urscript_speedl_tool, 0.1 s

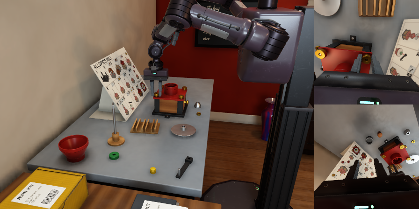R 72 252 1440, -27 95 -15, 65 7 -75, 40. L -7 445 1157, 1 100 0, -98 1 20, 25. Base. Camera 553, 0 40 92, 100 1 0

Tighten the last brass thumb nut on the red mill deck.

speedl(in_tool([0.000, 0.000, 0.000, 0.00, 0.00, 0.00]), a=5) # right
rq_move(162) # right
speedl(in_tool([0.000, 0.000, 0.000, 0.01, 0.00, 2.08]), a=5) # left
rq_move(255) # left
set_base([0.000, 0.000, 0.00])
